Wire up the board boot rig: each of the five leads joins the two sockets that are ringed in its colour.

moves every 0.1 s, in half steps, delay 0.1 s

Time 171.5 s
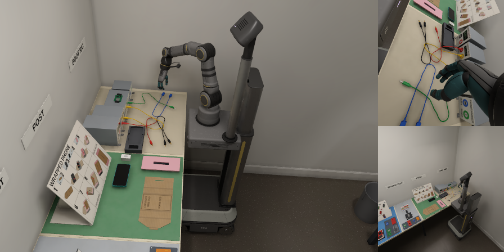C540 R482792681513597521451525416028t512519604i520560606m505560606e534705647

R531622510468470517500
R524596508474478512500
R516570505480484509500
R510540504
hold
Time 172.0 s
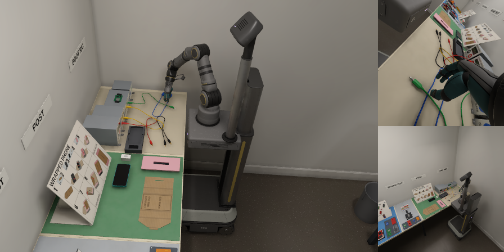C540 R488815682500600501467501406028t512519604i520560606m505560606e530715664

hold
hold
R507518497500502500500
R515536495500504500500
R519548496500506500500
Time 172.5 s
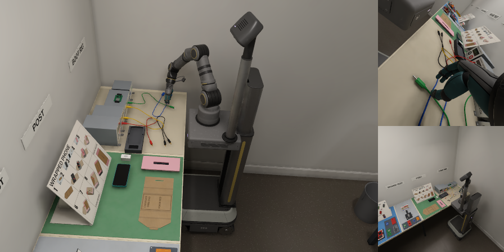C540 R489819682500600500467500406028t512519604i520560606m505560606e530716665

R517546496500506500500
R512540496
R507532497
R501520498
hold
